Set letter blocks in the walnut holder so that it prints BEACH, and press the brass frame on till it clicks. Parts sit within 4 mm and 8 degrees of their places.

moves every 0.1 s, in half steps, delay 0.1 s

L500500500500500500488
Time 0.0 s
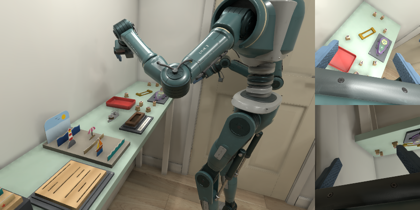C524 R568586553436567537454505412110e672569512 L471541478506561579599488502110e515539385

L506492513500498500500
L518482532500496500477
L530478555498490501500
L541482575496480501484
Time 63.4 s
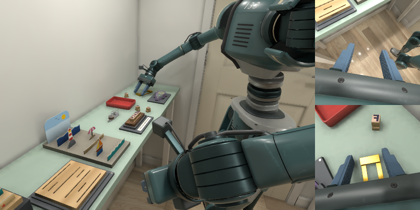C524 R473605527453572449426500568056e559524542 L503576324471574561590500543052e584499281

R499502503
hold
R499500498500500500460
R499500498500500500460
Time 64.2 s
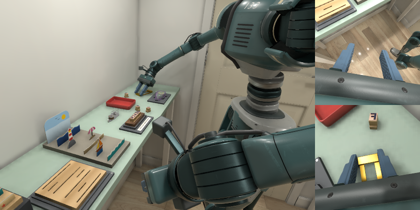C524 R473606528452572450427500569039e559524542 L503576324471574561590500543052e584499281

R500498500
R500484500
R501466497
R501446485500498500500
R501432466500494500500
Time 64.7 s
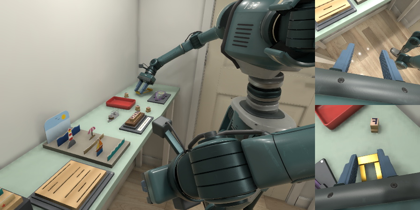C524 R473601527453572449427500568039e560522543 L503576324471574561590500543052e584499281

R501432442502492499500
R502438421499490498500
R502450408499488498500
R502462404500488500500
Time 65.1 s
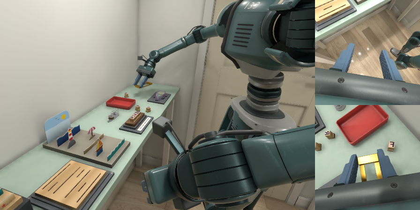C524 R473586510457573446422500563039e563513546 L503576324471574561590500543052e584499281

R503470399500486500500
R502476397500486500500e474496492
R501482394500486500500e466498488
R502488396498488501500e461502484
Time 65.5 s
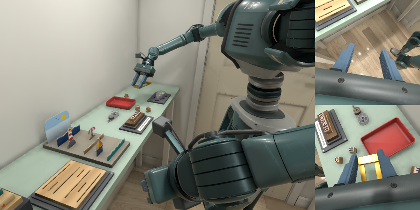C524 R473581490462573443417500555039e560512546 L503576324471574561590500543052e584499281

R504492395500486500500e457510479
R503496393500486500500e453510476
R502500396500488500500
R502504397500488500500
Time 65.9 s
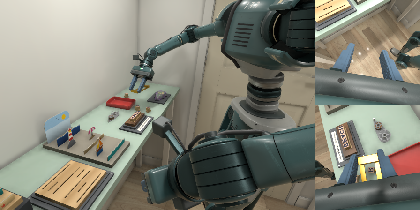C524 R474580467468572439412500547039e551513541 L503576324471574561590500543052e584499281

R504510397500486500500
R502514397500486500500
R502520402500488500500
R503526410500488500500
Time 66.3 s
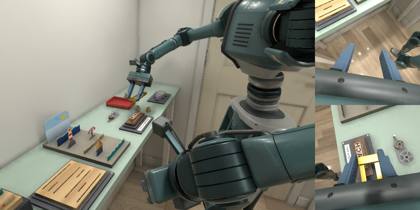C524 R474582445474572436407500538039e539518532 L503576324471574561590500543052e584499281

R501534430500492500500e460520452
R501536447500494500500
R500532470
R502526487500498500500
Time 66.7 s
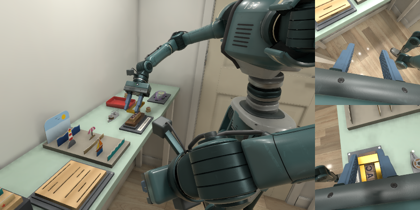C524 R474589430478572434405501532039e530523522 L503576324471574561590500543052e584499281

R501516496
hold
hold
hold
R499500490
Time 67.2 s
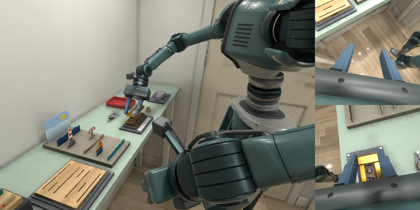C524 R474592429479572434405501532039e529525520 L503576324471574561590500543052e584499281

R499502479501500502500
R499502484
R499502496
R500506500
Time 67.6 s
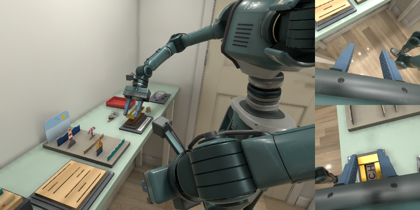C524 R474593426478572435405500532039e528525518 L503576324471574561590500543052e584499281

R500510500
R500514500
R500516500
R502516499
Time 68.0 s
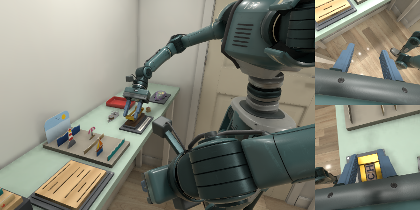C524 R474595426478572435405500532039e528527517 L503576324471574561590500543052e584499281

R501514502
R501510502
R500506500
hold
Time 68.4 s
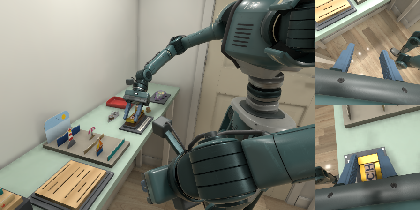C524 R474598426478572435405500532039e528528517 L503576324471574561590500543052e584499281

hold
hold
R501498502
R501494502
R499494504
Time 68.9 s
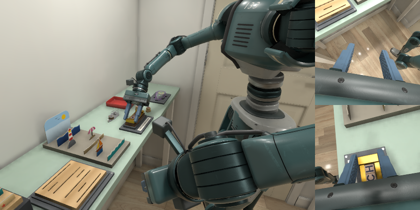C524 R474598426478572435405500532039e528528516 L503576324471574561590500543052e584499281

R499498504
R501504502
R500506500500500500511
hold
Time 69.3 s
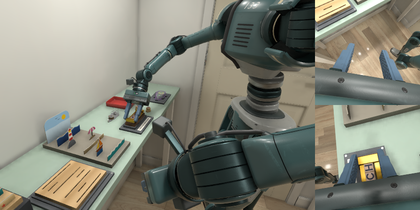C524 R474598427478572435405500532039e529528517 L503576324471574561590500543052e584499281

hold
hold
R503500501
R504496505
R505494513499500498488
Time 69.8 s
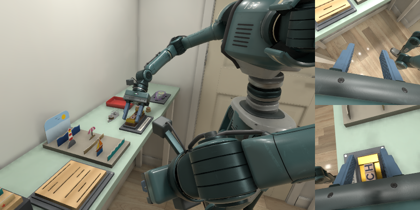C524 R474598427478572435405500532050e529528517 L503576324471574561590500543052e584499281

R507492525
R513496536500500500478
R514498540
R513502538
